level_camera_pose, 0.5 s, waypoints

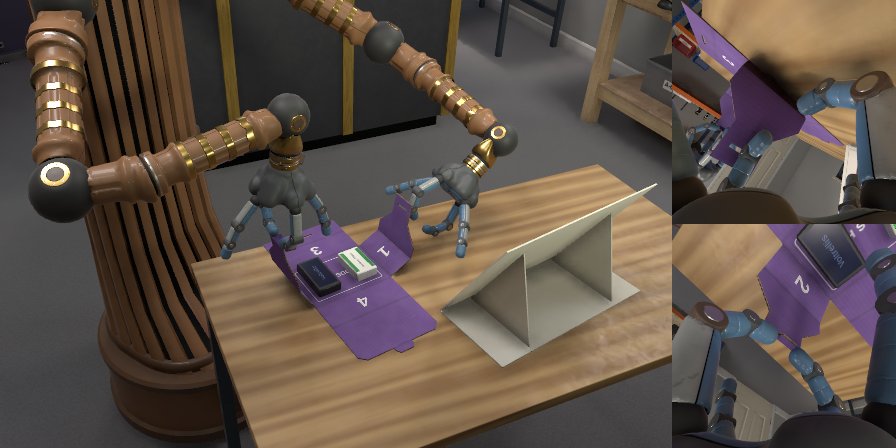R -123 848 1113, -11 99 -6, 51 1 -86, 24, tips 0 -23 164, 115 0 177, 1 21 163, -116 0 177. L 193 943 1297, -69 61 -38, 53 79 30, 47, tips 0 33 163, 146 0 157, 0 -33 163, -146 0 157. Base. Camera 1010, 0 59 81, 100 0 0
R469712528489599494551501414024t500500500i500500500m500500500r500500500 L548736574431561462553579530047t500500500i500500500m500500500r500500500 B500500500

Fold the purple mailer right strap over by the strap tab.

R466715526447579469550500414009t500520484m498473479 L548736574431561461553579529047i499500501r501500500
